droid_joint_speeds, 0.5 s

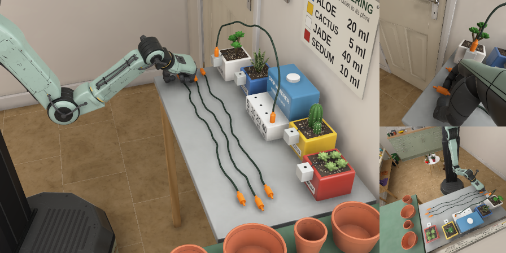R joints -17 17 106 26 -87 5, 577 291 1, -19 36 -91, 88 47 0, 13, tips 22 34 128, 23 79 130, 8 52 90, -13 48 79. Torso joints 532. Camera 792 -1160 907, -10 79 -61, 99 9 -5

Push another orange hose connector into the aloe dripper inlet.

[0.00, -0.01, -0.02, 0.01, 0.00, -0.03, 0.96, 0.000, 0.008, 0.000, 0.003, -0.013, 0.000, 0.000, 0.000, 0.000, 0.000, 0.000, 0.000, 0.000]
